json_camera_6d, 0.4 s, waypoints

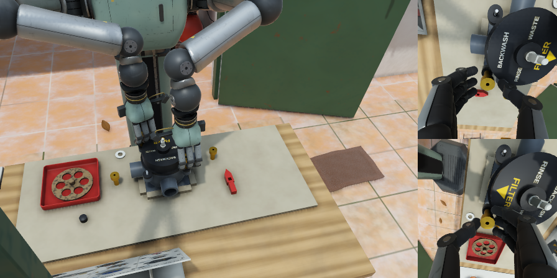R -210 -16 1062, -6 68 73, 53 64 -55, 22, tips 0 -21 145, 23 16 146, 0 19 147, -23 16 146. L -67 51 1007, -4 67 74, -30 -72 63, 38, tips 0 28 145, 23 -26 147, 0 -27 147, -23 -26 147. Base. Camera 930, 4 -68 -73
{"right": {"position": [-0.210, -0.016, 1.062], "rotation": [0.843, -0.360, 0.399, 0.534, 0.641, -0.552], "gripper": 0.022, "thumb": [0.000, -0.021, 0.145], "index": [0.023, 0.016, 0.146], "middle": [0.000, 0.019, 0.147], "ring": [-0.023, 0.016, 0.146]}, "left": {"position": [-0.067, 0.051, 1.007], "rotation": [-0.954, 0.193, -0.229, -0.296, -0.716, 0.632], "gripper": 0.038, "thumb": [0.000, 0.028, 0.145], "index": [0.023, -0.026, 0.147], "middle": [0.000, -0.027, 0.147], "ring": [-0.023, -0.026, 0.147]}, "base": [0.000, 0.000, 0.000]}

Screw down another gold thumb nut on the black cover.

{"right": {"position": [-0.210, -0.016, 1.061], "rotation": [0.843, -0.361, 0.397, 0.534, 0.640, -0.552], "gripper": 0.025, "thumb": [0.000, -0.022, 0.145], "index": [0.023, 0.017, 0.146], "middle": [0.000, 0.020, 0.147], "ring": [-0.023, 0.017, 0.146]}, "left": {"position": [-0.066, 0.050, 1.007], "rotation": [-0.954, 0.192, -0.228, -0.295, -0.716, 0.633], "gripper": 0.010, "thumb": [0.000, 0.019, 0.145], "index": [0.023, -0.018, 0.147], "middle": [0.000, -0.017, 0.147], "ring": [-0.023, -0.017, 0.147]}, "base": [0.000, 0.000, 0.000]}
